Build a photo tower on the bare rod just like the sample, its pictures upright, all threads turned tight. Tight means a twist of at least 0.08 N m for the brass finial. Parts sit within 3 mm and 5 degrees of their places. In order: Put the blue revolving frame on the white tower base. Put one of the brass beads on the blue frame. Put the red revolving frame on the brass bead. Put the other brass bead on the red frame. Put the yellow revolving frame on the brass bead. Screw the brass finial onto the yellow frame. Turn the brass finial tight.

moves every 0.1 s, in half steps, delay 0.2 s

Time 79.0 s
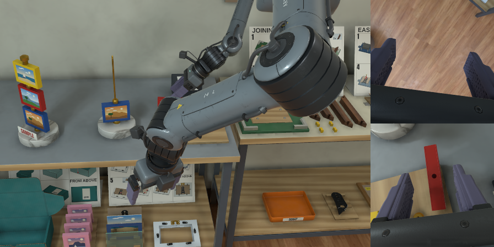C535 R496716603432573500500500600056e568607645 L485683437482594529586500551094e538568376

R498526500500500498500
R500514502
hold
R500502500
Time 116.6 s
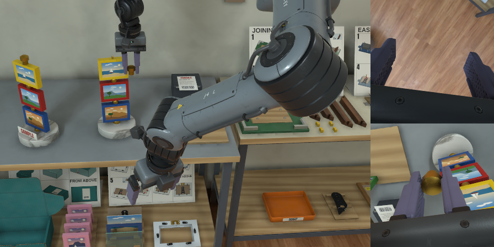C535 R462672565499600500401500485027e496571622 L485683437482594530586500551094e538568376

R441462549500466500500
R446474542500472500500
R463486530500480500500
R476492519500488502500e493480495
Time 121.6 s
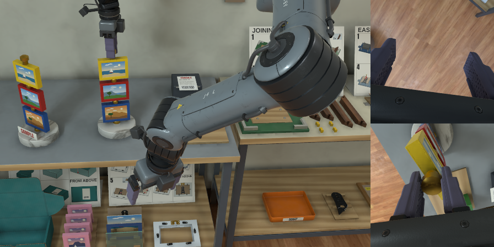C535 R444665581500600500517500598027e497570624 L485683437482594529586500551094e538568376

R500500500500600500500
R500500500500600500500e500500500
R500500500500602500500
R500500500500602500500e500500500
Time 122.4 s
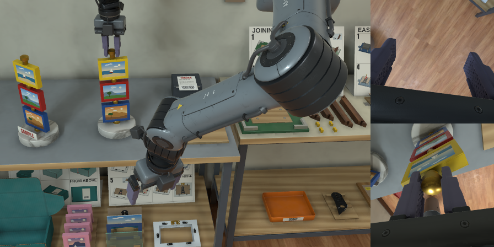C535 R444665581500600500599500484027e498571624 L485683437482594529586500551094e538568376

R500500500500602500500e500500500
R500500500500602500500e500506498
R500500500500602500500e500500500
R500500500500598500500
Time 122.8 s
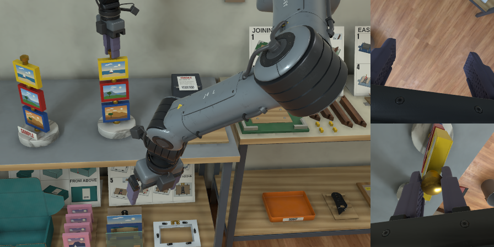C535 R445665581500600500560500420027e498570624 L485683437482594529586500551094e538568376

R500500500500582500500
R500500500500562500500
R500500500500534500500
hold
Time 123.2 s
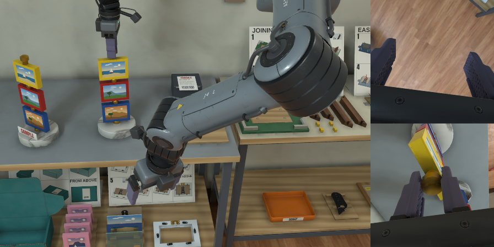C535 R445665581500600500493500400027e498572624 L485683436482594529586500551094e538568376

hold
R500500500500500500510
R500500500500500500509
hold
hold
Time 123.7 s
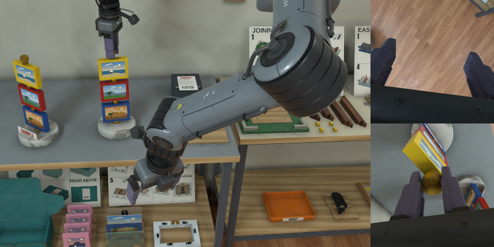C535 R445665581500600500478500402027e498573624 L485683437482594529586500551094e538568376

hold
hold
R500500500500496500500
R500500500500476500500e496490498
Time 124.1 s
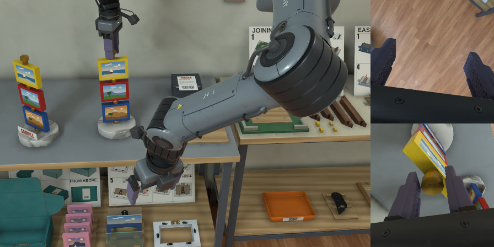C535 R445665581500600500478500402036e498573624 L485683437482594529586500551094e538568376

R500500500500450500500
R498500500500424500500
R500502500500406500500
R500500500500398500500e492476497
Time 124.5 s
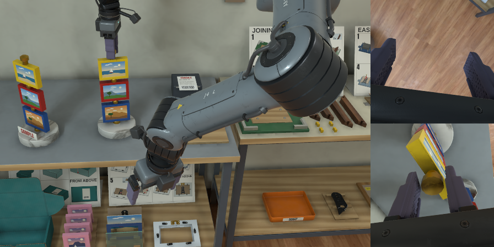C535 R444665581500600500497500400036e498571624 L485683437482594529586500551094e538568376

R500498500500394500500
R500498500500394500500
R500500500500396500500
R500500500500396500500e491474493
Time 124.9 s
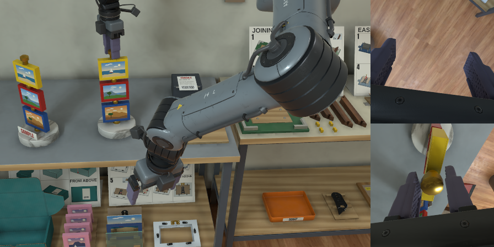C535 R444665581500600500567500426036e496567624 L485683437482594529586500551094e538568376

R500500500500396500500
R500500500500396500500
R500500500500396500500
R500500500500394500500e493470491
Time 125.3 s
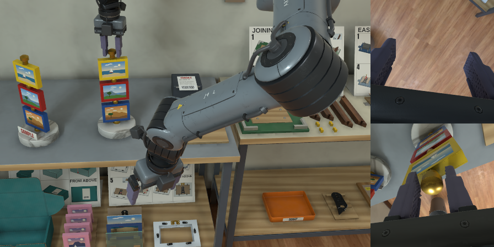C535 R444665581500600500599500486036e495562623 L485683437482594529586500551094e539568376

R500500500500396500500
R500500500500396500500
R500500500498396500500
R500500500498396500500e491470489
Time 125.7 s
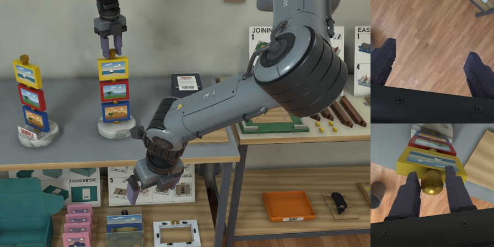C535 R444665581500600500572500569036e493556621 L485683437482594529586500551094e538568376

R500498500500396500500e493482491
R500498500500396500500
R500500502500396500500e498498500
R500500500500396500500e500508504
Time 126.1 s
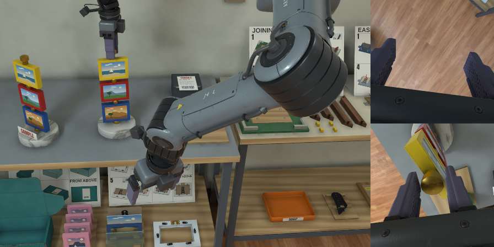C535 R445665581500600500511500599036e492551618 L485683437482594529586500551094e538568376

R500502500500396500500
R500500500500394500500e498496498
R500498500500394500500e500502502
R500500500500396500500e500502502
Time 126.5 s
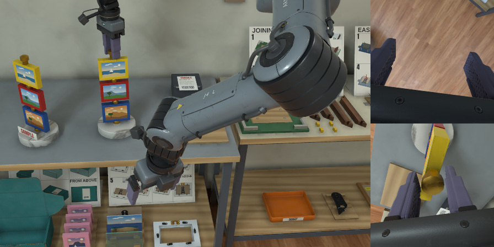C535 R445665581501600500437500577036e492551617 L485683437482594529586500551094e538568376

R500502500500400500500e500504502
R500500500500416500500
R500498500500436500500
R500500500500464500500
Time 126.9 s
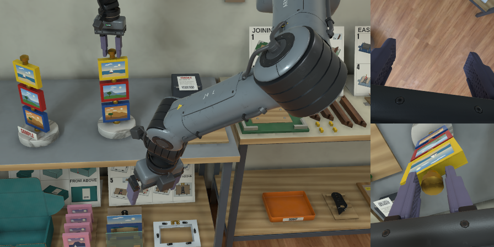C535 R445665581500600501400500499036e492551618 L485683437482594529586500551094e538568376

hold
hold
hold
R500500500500500500464
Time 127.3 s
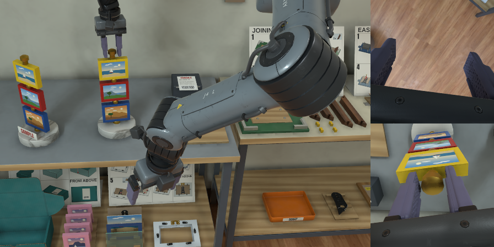C535 R445665581500600501405500469036e491550617 L485683437482594529586500551094e538568376

hold
hold
hold
hold
hold
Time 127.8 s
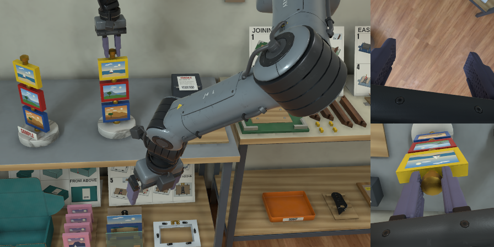C535 R444665581500600501405500469027e491550617 L485683437482594529586500551094e538568376

R500500500500506500500
R500500500500526500500
R500500500500550500500
R500500500500574500500
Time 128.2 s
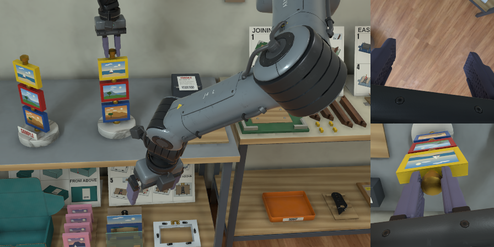C535 R444665581500600501404500474027e491550617 L485683437482594529586500551094e538568376

R500500500500594500500
R500500500500604500500
R502500500500604500500
R502500500500604500500
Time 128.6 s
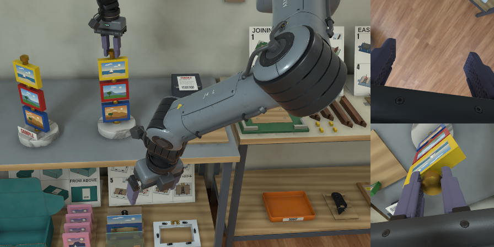C535 R444665581500600501403500524027e492554619 L485683437482594529586500551094e538568376

R500500500500604500500
R500500500500604500500
R500500500500606500500
R502500500500604500500e507520505
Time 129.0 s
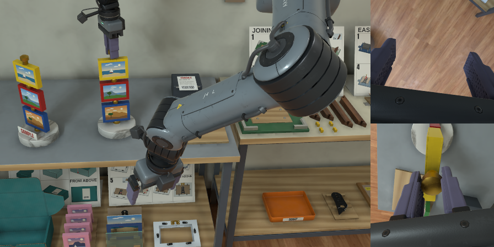C535 R444665581501600500459500591027e494560622 L485683437482594529586500551094e538568376

R502500500500604500500
R500500500500604500500
R500500500500604500500
R500500500500604500500
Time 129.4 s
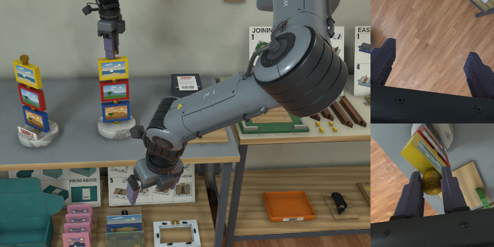C535 R444665581500600500537500593027e496565623 L485683437482594529586500551094e539568376

R500500500500604500500
R500500500500604500500e502504502
R502500500500606500500e498496500
R500500500500606500500
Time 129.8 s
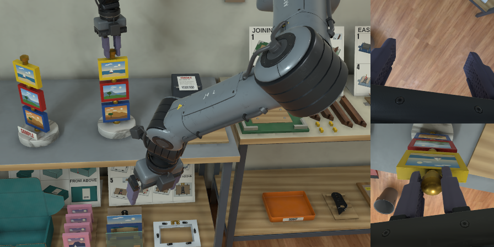C535 R444665581500600499592500539027e498571624 L485683437482594529586500551094e539568376

R500500500500604500500e500500500
R500500500500604500500e498494500
R500500500500604500500e498494500
R500500500500606500500
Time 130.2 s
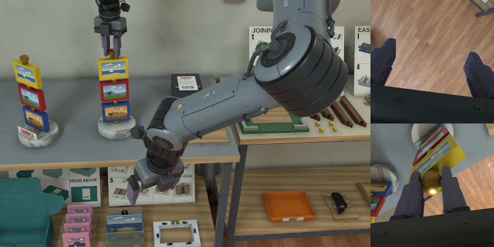C535 R444665581500600500592500461027e498571624 L485683437482594529586500551094e539568376

R500500500500606500500e500504498
R500500500500604500500e500498500
R500500500500600500500e496496496
R500500500500586500500
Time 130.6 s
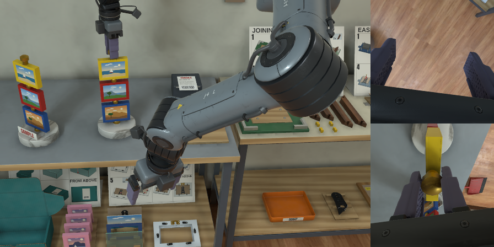C535 R444665581499600500536500407027e498571624 L485683437482594529586500551094e538568376

R500500500500564500500e500504498
R500500500500534500500
hold
hold
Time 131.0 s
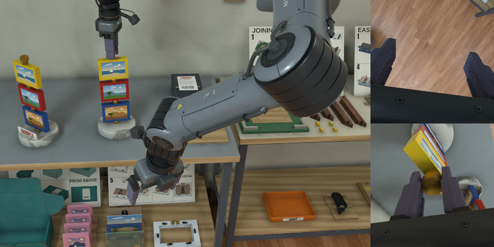C535 R444665581500600500480500402027e498571624 L485683437482594529586500551094e539568376

R500500500500500500510
R500500500500500500509
hold
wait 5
R500500500500496500500
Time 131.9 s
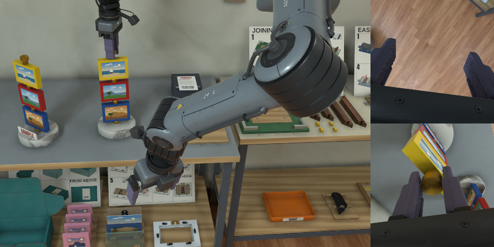C535 R444665581500600500478500402036e498571624 L485683437482594529586500551094e539568376

R500500500500476500500
R500500500500450500500
R500500500500424500500
R500500500500406500500e492476497
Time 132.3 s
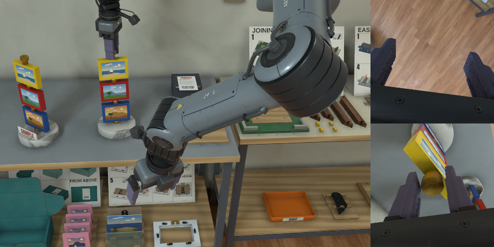C535 R445665581500600500486500401036e498571624 L485683437482594529586500551094e539568376

R500500500500398500500
R498498500500396500500
R500500500500394500500
R500500500500394500500e491474493
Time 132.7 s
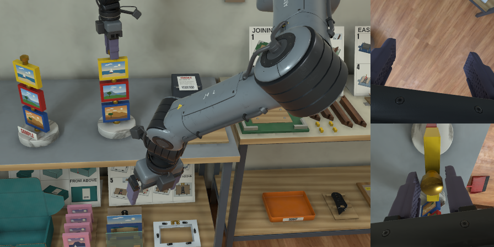C535 R444665581499600500550500414036e496567624 L485683437482594529586500551094e539568376

R500500500500396500500
R500500500500396500500
R502500500500396500500
R500498500500396500500e491468489
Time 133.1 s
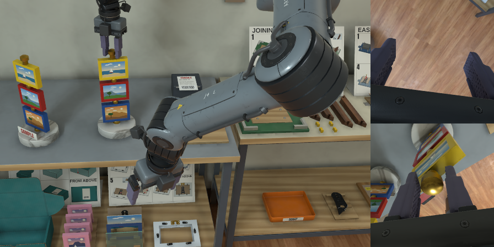C535 R444665581500600500597500476036e495562623 L485683437482594529586500551094e539568376

R500500500500396500500
R500500500500396500500
R500500500500396500500
R500498500500396500500
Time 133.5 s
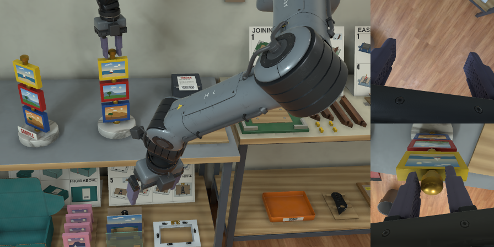C535 R444665581500600500585500553036e493556620 L485683437482594529586500551094e539568376

R500500500500396500500e495486493
R500500500500396500500e498496498
R500500500500396500500e500500502 Le498498500
R498498500498396500500e500498502
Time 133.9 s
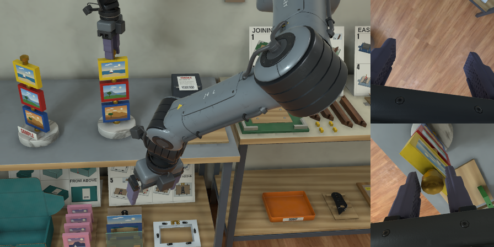C535 R444665581500600500521500598036e492551618 L485683437482594529586500551094e538568376

R500500502500396500500e500502502
R500500500500394500500
R500502500500394500500e498498498
R500502500500396500500e500508504
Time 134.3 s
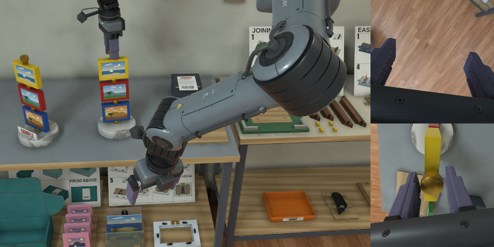C535 R444665581500600500454500589036e492551618 L485683437482594529586500551094e538568376

R502500500500396500500e500500502
R498498500500400500500e500502502
R500500500500416500500
R502500500500436500500
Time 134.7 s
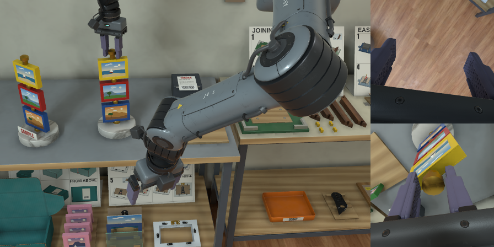C535 R445665581500600500402500518036e492551618 L485683437482594529586500551094e538568376

R500498500500464500500
hold
hold
hold
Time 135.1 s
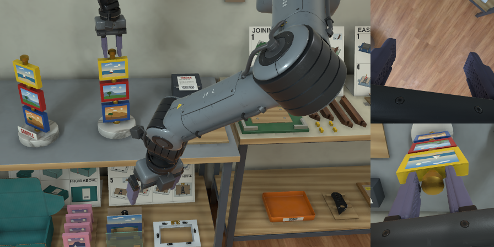C535 R445665581500600500404500471036e491550617 L485683437482594529586500551094e538568376

R500500500500500500464
hold
hold
hold
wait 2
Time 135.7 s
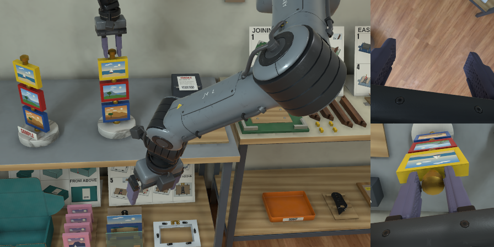C535 R445665581500600500405500470028e491550617 L485683437482594529586500551094e538568376

R500500500500504500500
R500500500500526500500
R500500500500550500500
R502500500500576500500
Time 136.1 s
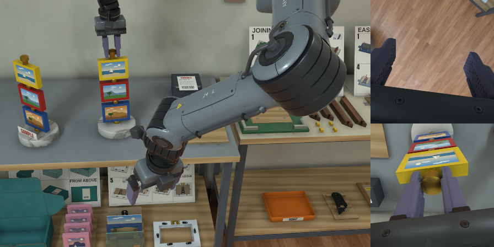C535 R444665581500600500404500471027e491550617 L485683437482594529586500551094e538568376

R502500500500596500500
R500500500500602500500
R500500500500604500500
R500500500500604500500
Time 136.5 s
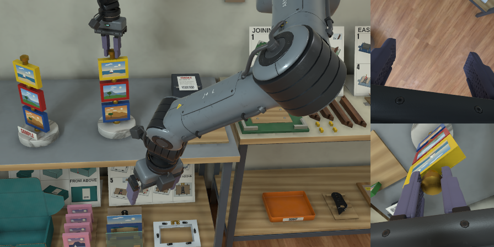C535 R445665581500600500406500534027e493554620 L485683437482594529586500551094e538568376

R500500500500604500500
R500500500500604500500
R500500500500604500500
R500500500500606500500
